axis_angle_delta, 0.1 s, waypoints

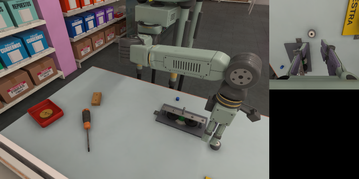R 594 466 75, 0 -1 -100, 100 8 0, 43. Base. Camera 1002 440 520, -64 -45 -63, -57 82 0

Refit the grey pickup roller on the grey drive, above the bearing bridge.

position: -1.1 3.0 -1.9; rotation: 0.16 0.01 0.99 3.0
base: 0.0 0.0 0.0
